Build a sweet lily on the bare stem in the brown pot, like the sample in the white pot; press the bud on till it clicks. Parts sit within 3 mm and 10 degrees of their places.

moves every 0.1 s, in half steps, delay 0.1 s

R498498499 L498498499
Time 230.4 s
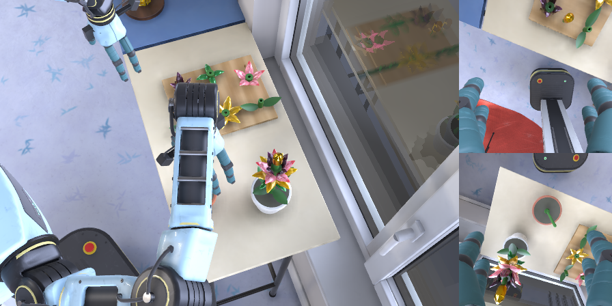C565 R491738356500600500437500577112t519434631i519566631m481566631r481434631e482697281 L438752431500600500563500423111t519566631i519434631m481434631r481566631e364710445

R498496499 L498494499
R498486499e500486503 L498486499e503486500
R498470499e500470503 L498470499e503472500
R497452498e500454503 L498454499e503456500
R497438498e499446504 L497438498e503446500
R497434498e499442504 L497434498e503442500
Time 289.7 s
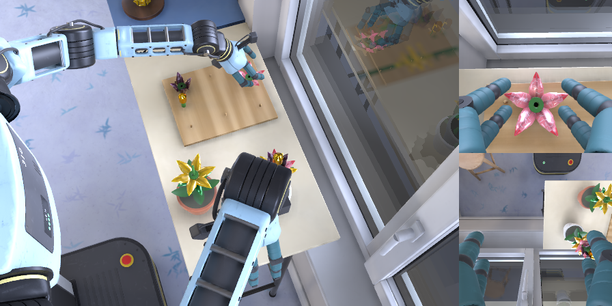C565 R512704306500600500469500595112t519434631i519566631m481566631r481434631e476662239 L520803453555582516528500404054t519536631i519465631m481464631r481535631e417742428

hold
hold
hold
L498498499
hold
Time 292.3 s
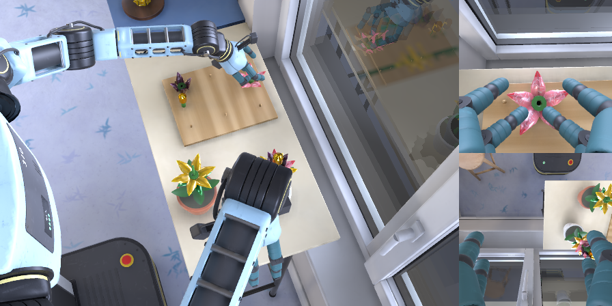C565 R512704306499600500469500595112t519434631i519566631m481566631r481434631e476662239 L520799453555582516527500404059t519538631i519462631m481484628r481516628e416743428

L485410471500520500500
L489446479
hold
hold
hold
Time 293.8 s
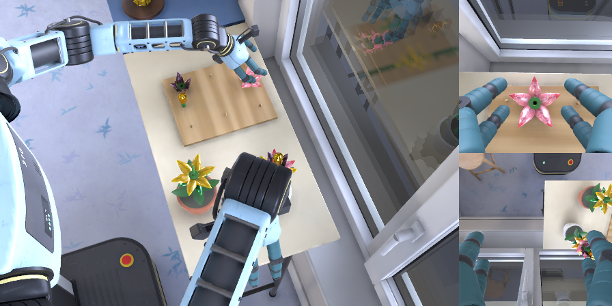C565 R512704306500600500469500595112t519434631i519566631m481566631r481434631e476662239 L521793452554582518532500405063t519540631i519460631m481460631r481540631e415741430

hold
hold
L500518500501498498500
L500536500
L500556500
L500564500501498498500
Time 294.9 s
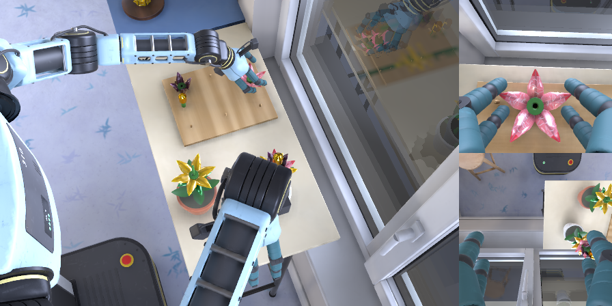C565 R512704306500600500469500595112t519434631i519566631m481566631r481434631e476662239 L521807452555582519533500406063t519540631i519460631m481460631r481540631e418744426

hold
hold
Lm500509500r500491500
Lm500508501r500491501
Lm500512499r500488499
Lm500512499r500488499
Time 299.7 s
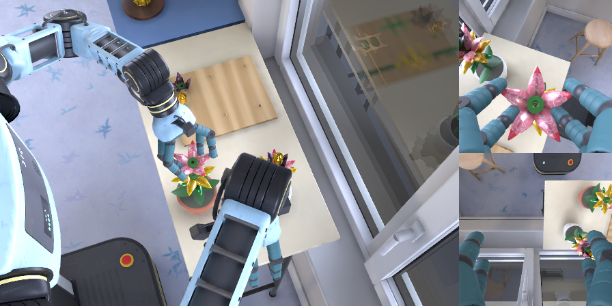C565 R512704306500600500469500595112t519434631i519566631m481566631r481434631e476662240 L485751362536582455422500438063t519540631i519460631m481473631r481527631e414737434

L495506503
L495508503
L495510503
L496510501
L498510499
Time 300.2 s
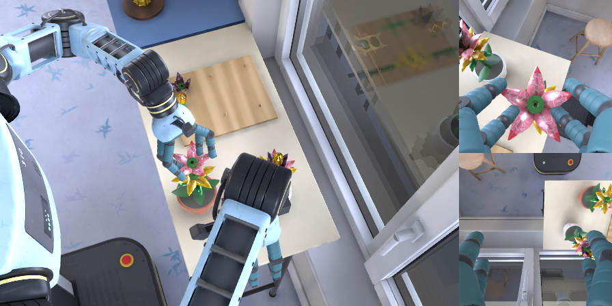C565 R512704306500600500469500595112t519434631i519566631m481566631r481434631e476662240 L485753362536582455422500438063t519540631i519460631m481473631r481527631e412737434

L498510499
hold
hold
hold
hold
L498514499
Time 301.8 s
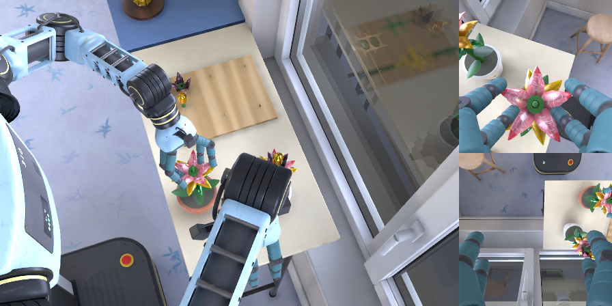C565 R512704306500600500469500595112t519434631i519566631m481566631r481434631e476662240 L485765362535582454421500439063t519540631i519460631m481473631r481527631e408740434

Lm500509498r500491498
Lm500503499r500497499
L498496499t500501500i500499500m500499500r500501500
L498492499t500504500i500496500m500497500r500503500
L498476499t500506500i500494500m500495500r500505500
L498456501500498500500t500502500i500498500m500485500r500515500
L496428515500494500500t500498500i500501500m500487500r500513500
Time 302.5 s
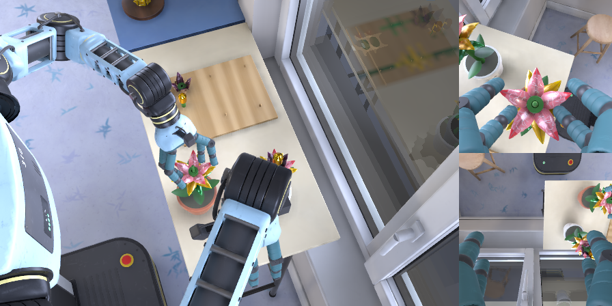C565 R512704306500600500469500595112t519434631i519566631m481566631r481434631e476662240 L485763362535582454421500439072t519545631i519456631m481469631r481531631e408740434

L493410535499486502500m500492500r500509500e511474515
L491418560499474502500r500503500
L490438580499462504500
L488464588501454504500
L488484588501450504500
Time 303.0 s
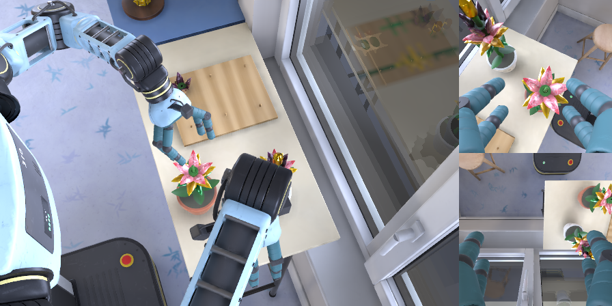C565 R512704306499600500469500595112t519434631i519566631m481566631r481434631e476662240 L484749372541582460431499427068t519542631i519458631m481459631r481542631e408735437

L488496586501448504500
L489500584501448504500
L491502584501448504500
L489504582499448504500
L489504584501448504500
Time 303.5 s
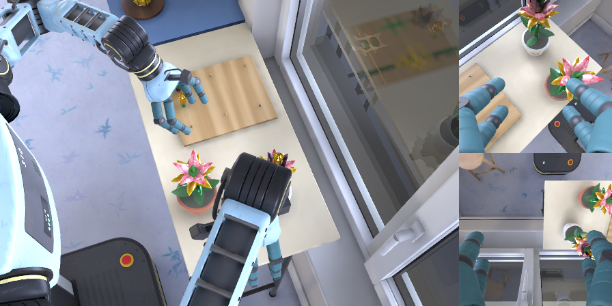C565 R512704306499600500469500595112t519434631i519566631m481566631r481434631e476662240 L482748390550583476461497408067t519542631i519458631m481459631r481542631e397729443

L489504584501448504500
L487504583501448504500
L487508581501448504500
L487512581501448504500
L487516581501448504500
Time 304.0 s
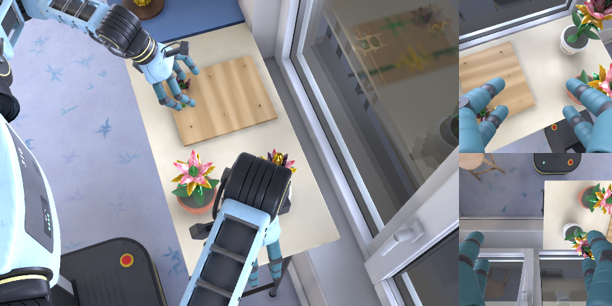C565 R512704306500600500469500595112t519434631i519566631m481566631r481434631e476662240 L480749407552585494496496400067t519542631i519458631m481459631r481542631e387721446

L488524579501448504500
L487532575501448504500
L488540571501448504500
L487548567501448504500
L488554561501448504500
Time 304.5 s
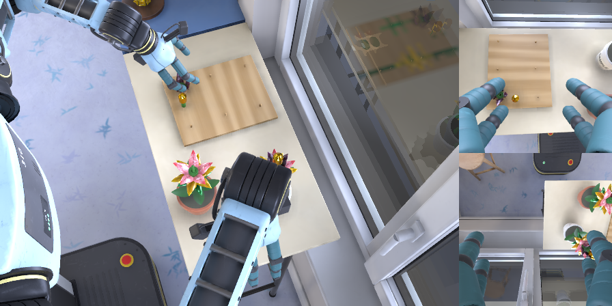C565 R512704306500600500469500595112t519434631i519566631m481566631r481434631e477662240 L478755423549587512531496405067t519542631i519458631m481459631r481542631e382717447

L488560555501448504500e505536489
L490564547501448504500
L489568543501448504500
L489570541501448504500
L489572541501448504500
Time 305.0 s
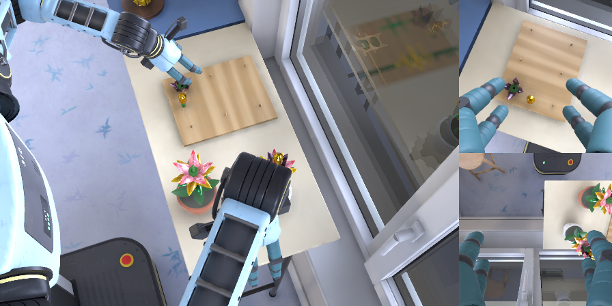C565 R512704306500600500469500595112t519434631i519566631m481566631r481434631e477662240 L476768434539588527562497422067t519542631i519458631m481459631r481542631e383723445

L489570541501448504500
L489572541501450504500
L489580543501450504500
L488586546501454504500
L488582545501462502500
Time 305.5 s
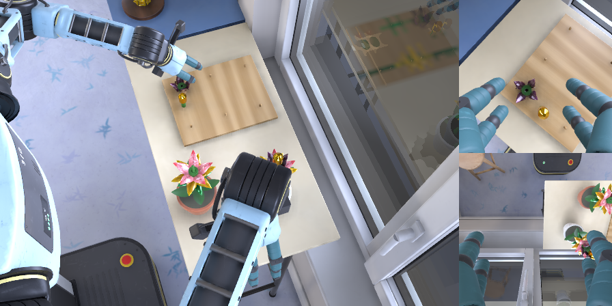C565 R512704306500600500469500595112t519434631i519566631m481566631r481434631e477662240 L474783443525589538585499448067t519542631i519458631m481459631r481542631e386732442

L490572539501474502500
L493548525502486501500
hold
hold
hold
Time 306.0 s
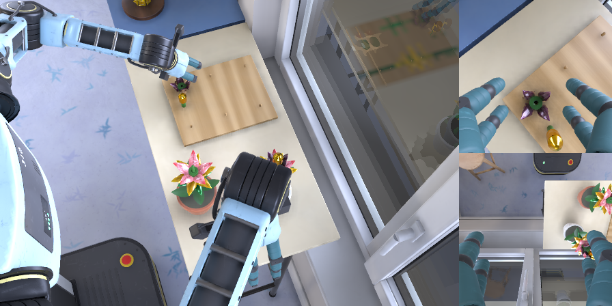C565 R512704306500600500469500595112t519434631i519566631m481566631r481434631e477662239 L473794449517589542592500461067t519542631i519458631m481459631r481542631e388737439

L499500498
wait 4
L499498498
hold
hold
L501510498t500488500i500512500m500511500r500488500
L501524498
L500540500t500498500i500504500m500505500r500496500
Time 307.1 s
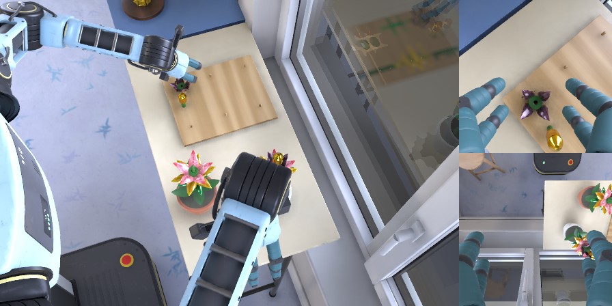C565 R512704306500600500469500595112t519434631i519566631m481566631r481434631e477662240 L473794449518589542592500461062t519539631i519460631m481461631r481540631e388737439

L500550500t500491498i500515497m500517497r500484497
L499554498500502500500t500495499i500506499m500506499r500494499
L499552498t500487497i500516496m500515496r500484496
L499542498t500502501i500496501m500495501r500505501
L499534498
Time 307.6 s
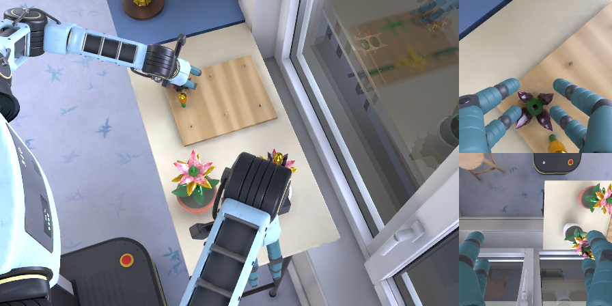C565 R512704306500600500469500595112t519434631i519566631m481566631r481434631e477662240 L473804449518589542592500461033t519525630i519476630m481477629r481523630e389740436

L498520499
hold
Lt500501500
hold
hold
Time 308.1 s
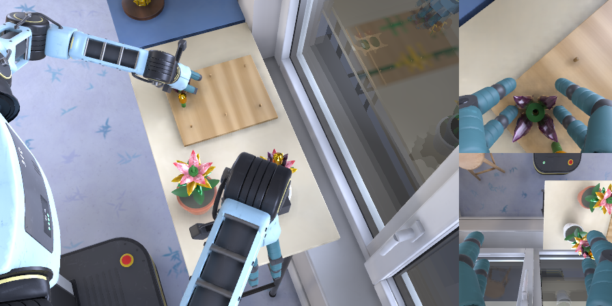C565 R512704306500600500469500595112t519434631i519566631m481566631r481434631e477662240 L473808449518589542592500460043t519530631i519470631m481470631r481530631e389742435

Lm500505502r500494501
Lm500510499r500489499
Lm500511498r500489498
Lm500512497r500489498
Lm500512497r500488497
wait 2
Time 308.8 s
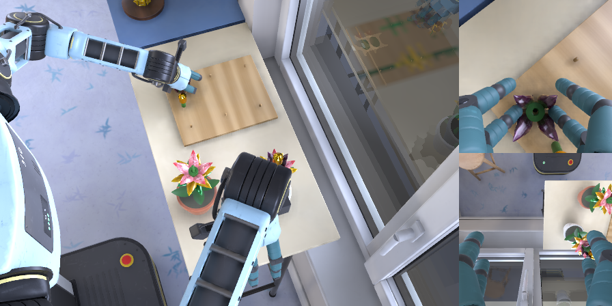C565 R512704306500600500469500595112t519434631i519566631m481566631r481434631e477662240 L473808449518589542592500460043t519530631i519470631m481477631r481523631e389742435

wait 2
L499482498
L499460498
L498428499500506500500
L498402499500512500500
L501386498500526500500e481452532
L502380494500536500500
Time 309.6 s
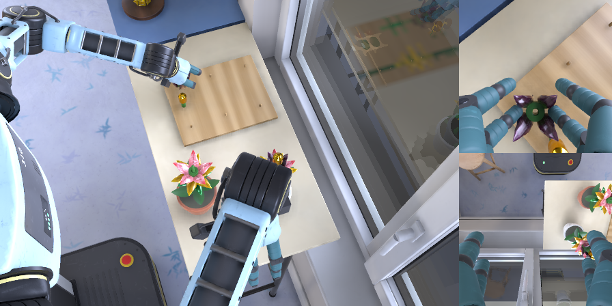C565 R512704306500600500469500595112t519434631i519566631m481566631r481434631e477662240 L473799449519589541591500458043t519530631i519470631m481477631r481523631e388738438

L502384486500544500500
L502390478500548500500
L505398464499550502500
L507406450499550502500
L511416435500550500500
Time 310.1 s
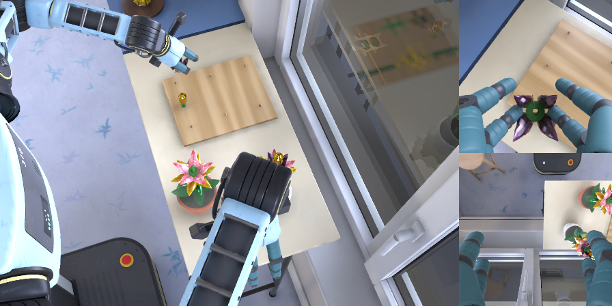C565 R512704306500600500469500595112t519434631i519566631m481566631r481434631e476662240 L475777446530589535576500435043t519530631i519470631m481477631r481523631e383726444

L512428421500550500500
L513442408500550500500
L515452403500552500500
L514460398500552500500
L514466396500552500500
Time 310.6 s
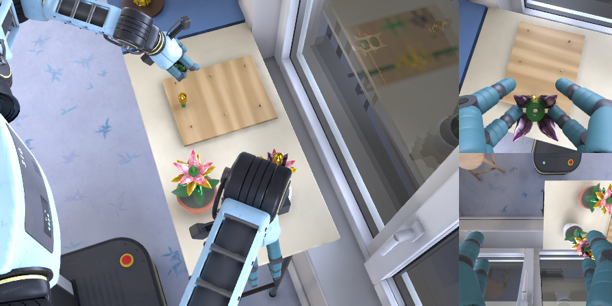C565 R512704306500600500469500595112t519434631i519566631m481566631r481434631e477662240 L478763431540589523550500413043t519530631i519470631m481477631r481523631e385723446

L515468394498550499500
L515468394498550499500
L513468394498550499500
L512468396500550500500
L512468396500550500500
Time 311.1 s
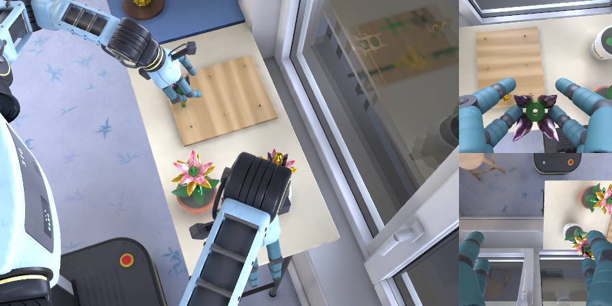C565 R512704306500600500469500595112t519434631i519566631m481566631r481434631e477662240 L481757410545589508517500402043t519530631i519470631m481477631r481523631e393728444

L512468396500550500500
L512468396500550500500
L513470394500550500500
L513472392498550499500e576522460
L513476388498550499500
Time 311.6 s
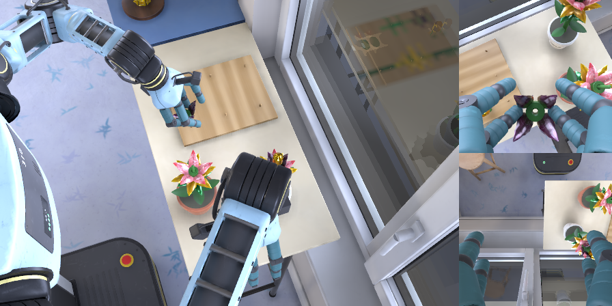C565 R512704306500600500469500595112t519434631i519566631m481566631r481434631e476662240 L484751389545589493483501401043t519530631i519470631m481477631r481523631e407733439

L514488384498544499500
L512500383500536500500
L511514402500524500500
L507520425499516498500
L503518455
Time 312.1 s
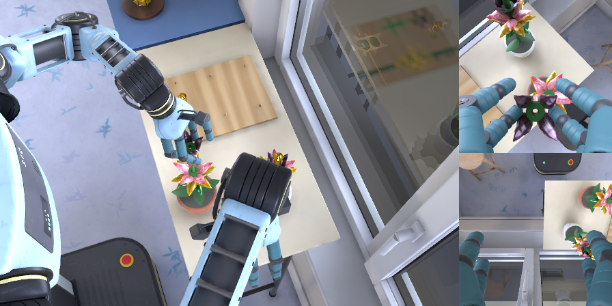C565 R512704306500600500469500595112t519434631i519566631m481566631r481434631e477662240 L487749367541589481457501410043t519530631i519470631m481477631r481523631e422736430

hold
hold
L497500497500500500500
L498500499
hold
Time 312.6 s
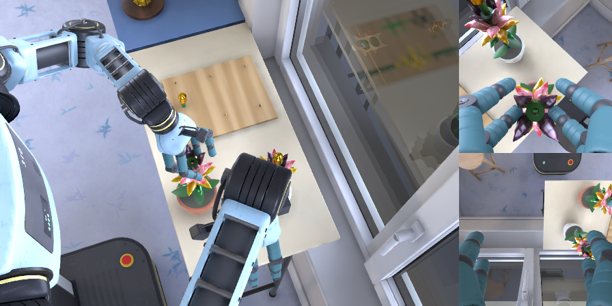C565 R512704306500600500469500595112t519434631i519566631m481566631r481434631e476662239 L488752361541589479453500411043t519530631i519470631m481477631r481523631e424738427

L498500499
L496502501
L496506501
L496508501
L498510501
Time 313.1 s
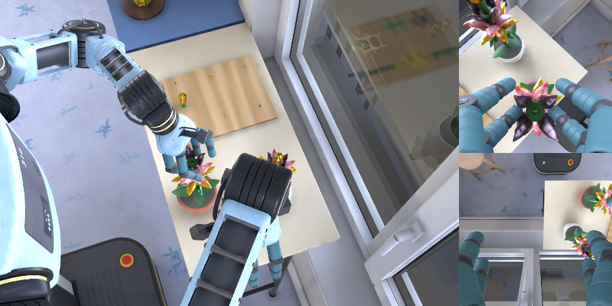C565 R512704306500600500469500595112t519434631i519566631m481566631r481434631e477662239 L488752361541589479454501411043t519530631i519470631m481477631r481523631e424738427

L498510501
L498510501
L498510499
L496510499
L496510499
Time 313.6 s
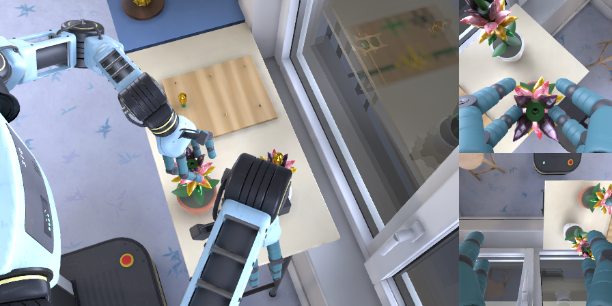C565 R512704306500600500469500595112t519434631i519566631m481566631r481434631e477662239 L488755361541589479454501411043t519530631i519470631m481477631r481523631e423738427

L498510499
L498510499
L498510499
L498510501
L498510501
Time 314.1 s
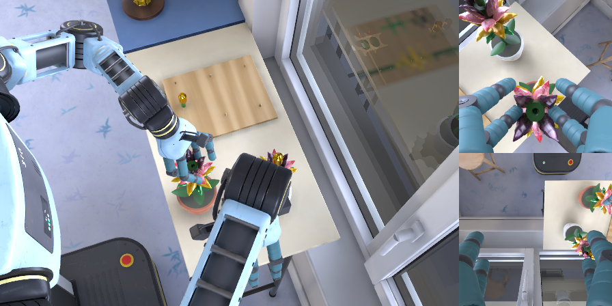C565 R512704306500600500469500595112t519434631i519566631m481566631r481434631e477662239 L488757361541589479454501411043t519530631i519470631m481477631r481523631e422739427

L498510499
L498510499
L498510499
L496510501
L496510501
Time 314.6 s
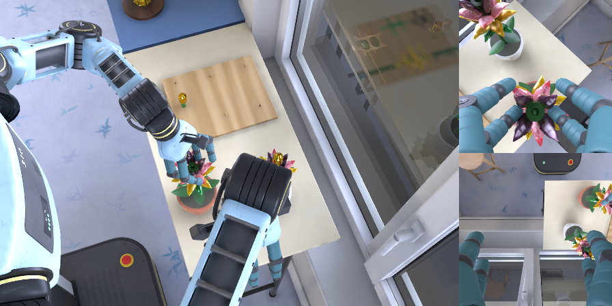C565 R512704306500600500469500595112t519434631i519566631m481566631r481434631e477662239 L488759361541589479454501411043t519530631i519470631m481477631r481523631e421740428

L496510499
L498508499
hold
hold
hold
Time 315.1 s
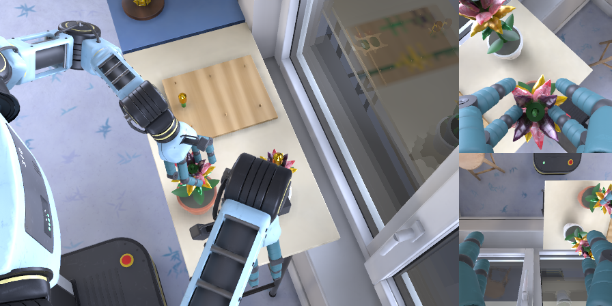C565 R512704306500600500469500595112t519434631i519566631m481566631r481434631e477662239 L487761361541589479454501411043t519530631i519470631m481477631r481523631e420740428

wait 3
L496498501
hold
hold
L498500501
hold
hold
Lm500508498r500492498
L498498499m500503499r500497499
L498496499t500501500i500499500m500499500r500501500
L498492499t500504500i500496500m500497500r500503500
L498476499t500503500i500497500m500496500r500504500e510500494
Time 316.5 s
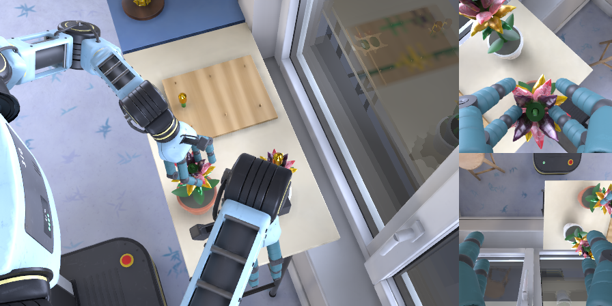C565 R512704306500600500469500595112t519434631i519566631m481566631r481434631e477662239 L487761361541589479454501411043t519530631i519470631m481476631r481524631e420740428

L498456501t500501500
L496424507m500494500r500506500
L495400519
L488404553499500498500
L483430589497502497500
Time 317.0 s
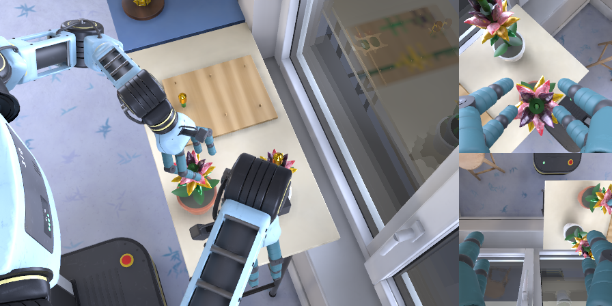C565 R512704306500600500469500595112t519434631i519566631m481566631r481434631e476662240 L487751362541589479454501411048t519532631i519468631m481470631r481530631e424737428

L478474618497504495500e409480565
L475514630497504495500
L475550630497504495500
L476572624498504493500
L478588616498504493500
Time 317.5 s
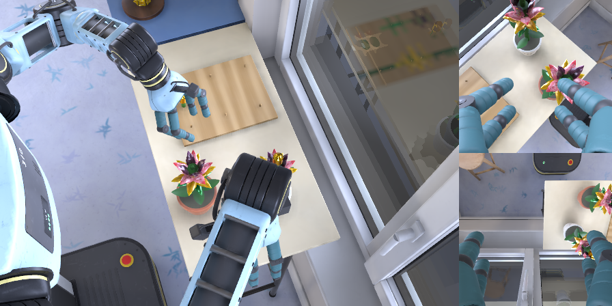C565 R512704306500600500469500595112t519434631i519566631m481566631r481434631e476662239 L484746383543587476452499412048t519532631i519467631m481468631r481532631e407733439

L477596612498504493500
L478600608498504493500
L478602608498504493500
L479604606500504494500
L479604606500504494500
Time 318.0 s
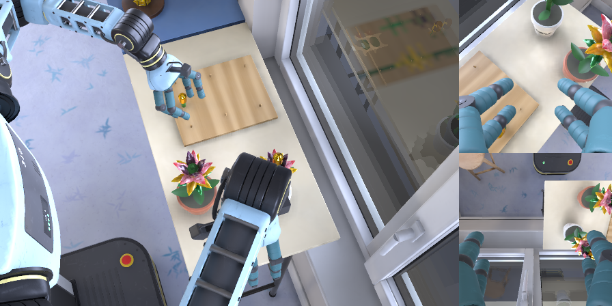C565 R512704306499600500469500595112t519434631i519566631m481566631r481434631e477662240 L480765405546584472449499414048t519532631i519467631m481468631r481532631e383723445

L479600604500504494500
L480596600
L481584588499502496500
L484566568
L489542543
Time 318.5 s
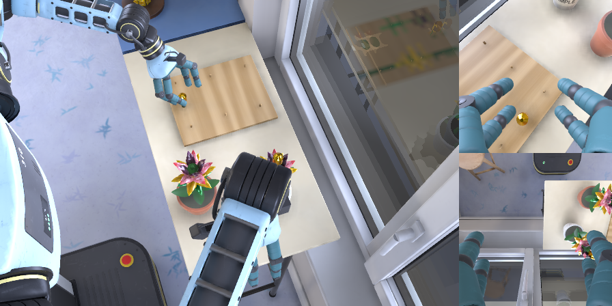C565 R512704306500600500469500595112t519434631i519566631m481566631r481434631e477662240 L477784425548582469446499416048t519532631i519467631m481468631r481532631e376720445

hold
hold
hold
hold
hold
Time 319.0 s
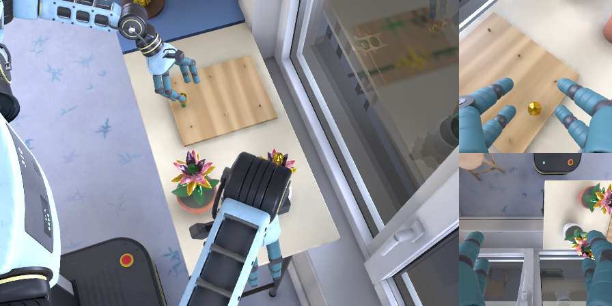C565 R512704306500600500469500595112t519434631i519566631m481566631r481434631e477662240 L476790431548582469446500416048t519532631i519467631m481468631r481532631e376722445

hold
hold
L499498498
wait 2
L501512496t500495500i500505500m500505500r500495500
L503526497
L503538497t500495500i500505500m500505500r500495500
L501544498t500497499i500504499m500504499r500495499
L499540498t500491498i500513497m500513497r500486497
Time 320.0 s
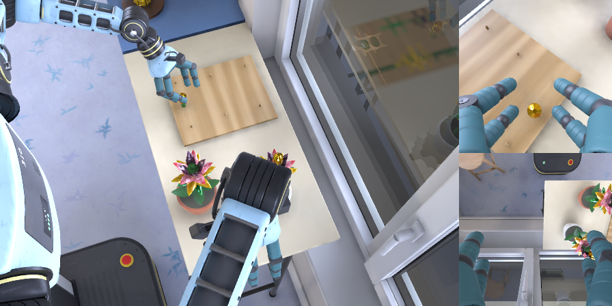C565 R512704306500600500469500595112t519434631i519566631m481566631r481434631e477662240 L476793431548582469446500416040t519528631i519472631m481472631r481528631e377724444

L498534499t500499500i500501500m500501500r500499500
L498520499r500503501
L498510499502500501500r500506501
L499504498
hold
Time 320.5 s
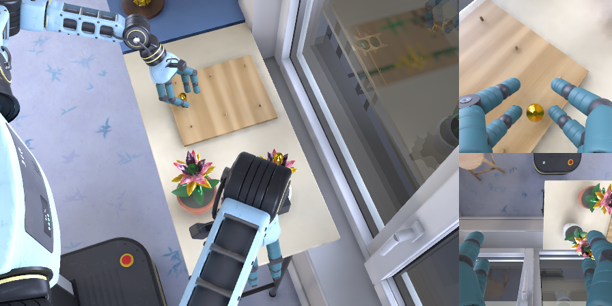C565 R512704306500600500469500595112t519434631i519566631m481566631r481434631e476662240 L476799431548582469446500416034t519525631i519475631m481476631r481525631e377729442

hold
hold
Lm500507500r500493500
Lm500510498r500490498
Lm500510498r500490498
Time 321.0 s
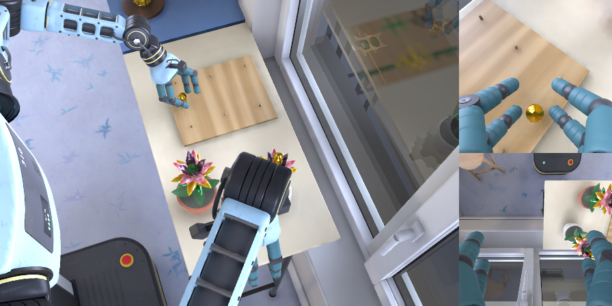C565 R512704306500600500469500595112t519434631i519566631m481566631r481434631e477662240 L476800431548582469446500416035t519525631i519474631m481478631r481523631e378729442

Lm500510498r500490498
Lm500509498r500491498
Lm500509497r500490497
Lm500509497r500491497
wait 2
L498480499
L499460498
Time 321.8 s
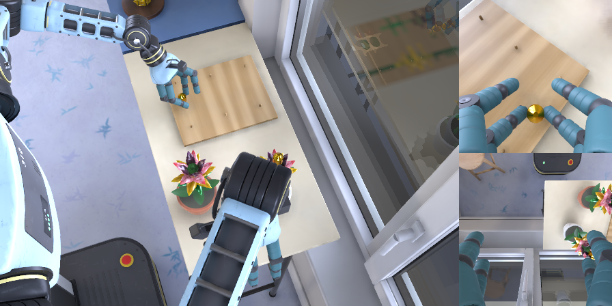C565 R512704306500600500469500595112t519434631i519566631m481566631r481434631e477662240 L476800431548582469446500416035t519525631i519474631m481484630r481517630e378729442

L499428496e488462513
L499404489
L502384476500502500500
L504376460500504500500
L508376438
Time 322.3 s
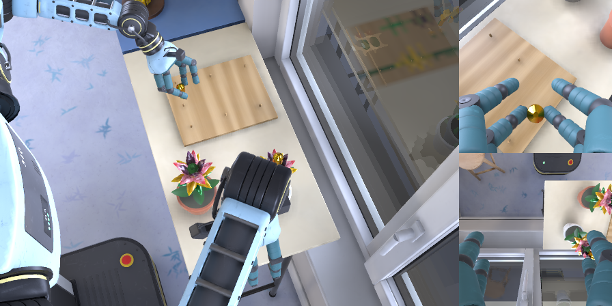C565 R512704306500600500469500595112t519434631i519566631m481566631r481434631e477662240 L477784429548582470446500416035t519525631i519474631m481484630r481517630e376720445

L508382420498504499500
L510394404498504499500
L513404394498506499500
L514412388
L515416384500506500500
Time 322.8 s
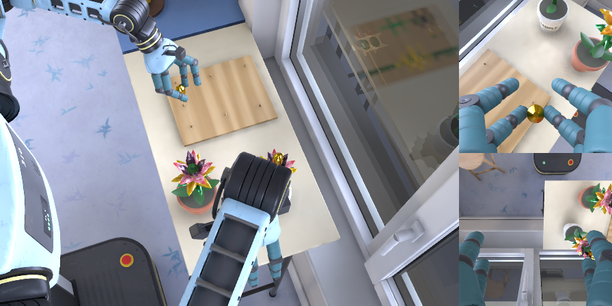C565 R512704306500600500469500595112t519434631i519566631m481566631r481434631e477662240 L479762412547582468444500417035t519525631i519474631m481484630r481517630e378715447

L516418382
L516418380500504500500
L516418380501504498500
L516418380499506498500
L515424378
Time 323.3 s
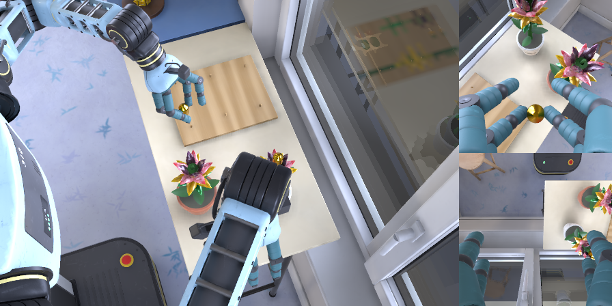C565 R512704306500600500469500595112t519434631i519566631m481566631r481434631e477662240 L483746389546582467442500419035t519525631i519474631m481484630r481517630e393727444

L515434378500506500500
L515464380500504500500
L514498388
L510528414
L504540443
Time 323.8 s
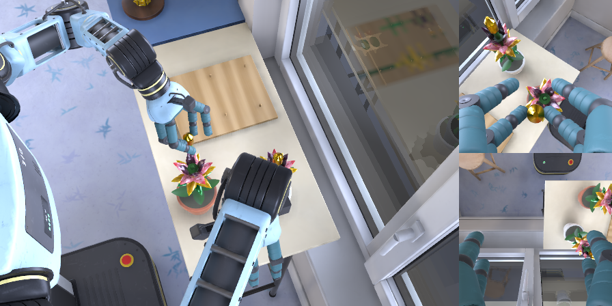C565 R512704306500600500469500595112t519434631i519566631m481566631r481434631e476662240 L486738366545582466440500420035t519526631i519474631m481484630r481517630e417732435

L501532473
L499520489
hold
hold
hold
